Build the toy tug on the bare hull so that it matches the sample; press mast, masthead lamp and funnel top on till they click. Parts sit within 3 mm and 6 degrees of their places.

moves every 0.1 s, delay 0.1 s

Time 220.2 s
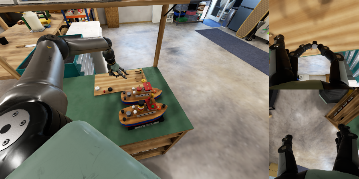C548 R627583242500600500416500554126t500425645i523574647m500574647r477574647e609495170 L464646420508598520402504517015t500519645i523416642m500486646r477417643e424550346 E533548

L552491498500507500500i500503501
L552491493500509500500e533494508
L552491490500510500500e532492506
L551491486501511500500i500504502r500502501
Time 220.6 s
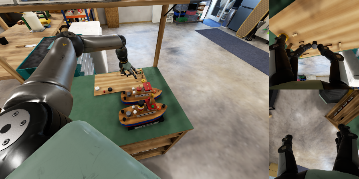C548 R627583242500600500416500554126t500425645i523574647m500574647r477574647e609495170 L487643419510598519405504530015t500519645i523419643m500486647r477420644e437547349 E533548

L550492482500511500500
L549492479500510499500
L546494476500509499500
L545495473500510500500
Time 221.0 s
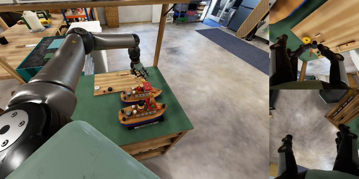C548 R627583242500600500416500554126t500425645i523574647m500574647r477574647e609495170 L506640412513598517410504542015t500519645i523422645m500486647r477421645e445546350 E533548

L544495470500510500500
L542496468500509500500e524494499
L541497465500509500500
L539498463500509500500
